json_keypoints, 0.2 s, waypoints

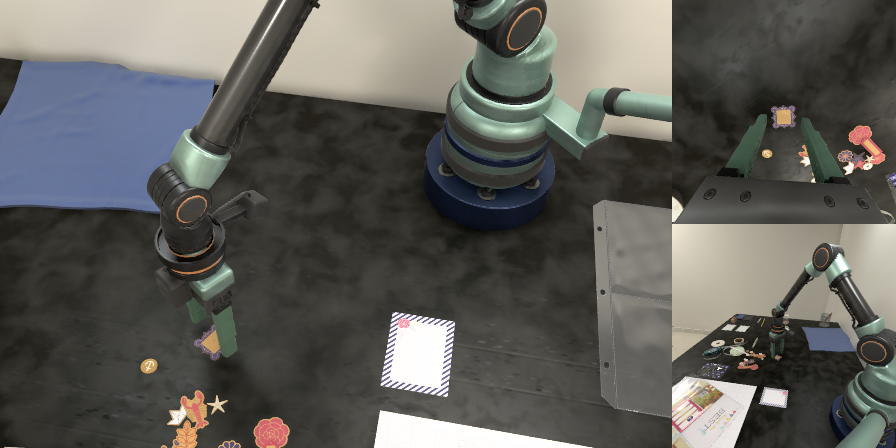R 439 15 29, 0 0 -100, -13 99 0, 50. Camera 580 477 766, -36 -53 -76, -83 56 0
{"arm": {"points": [439.3, 15.0, 148.9, 443.2, -19.8, 28.9, 434.2, 49.7, 28.9]}}

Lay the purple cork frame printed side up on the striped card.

{"arm": {"points": [440.5, 15.0, 136.7, 444.5, -19.6, 16.7, 435.4, 49.8, 16.8]}}
